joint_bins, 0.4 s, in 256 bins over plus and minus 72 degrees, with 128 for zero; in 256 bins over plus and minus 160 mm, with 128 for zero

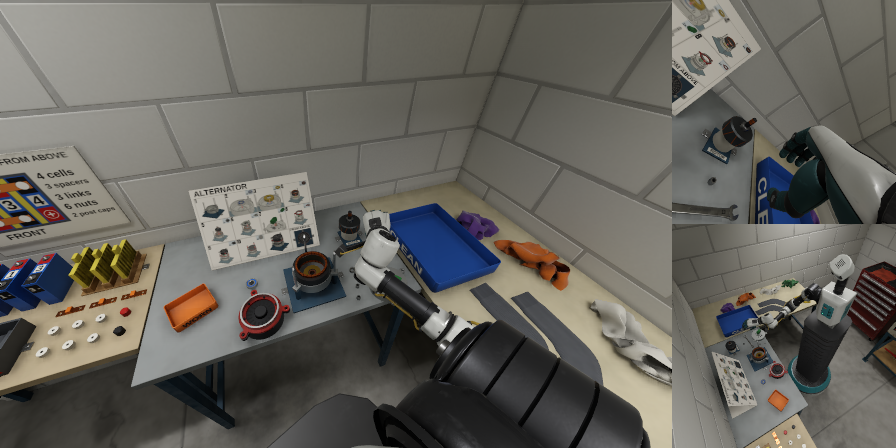R joints -7 36 108 -22 -62 49, 442 -501 190, 23 -48 -85, 79 -42 45, 45, tips 15 17 124, 21 77 125, 4 77 125, -12 79 122, -28 80 109. Torso joints 443. Base. Head -37 41. Camera 58 -56 733, 60 -45 -66, -60 -80 0

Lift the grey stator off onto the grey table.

115 128 137 113 119 164 121 128 128 128 128 128 128 128 128 128 128 128 128 128 128 128 128 128 128 128 128 128
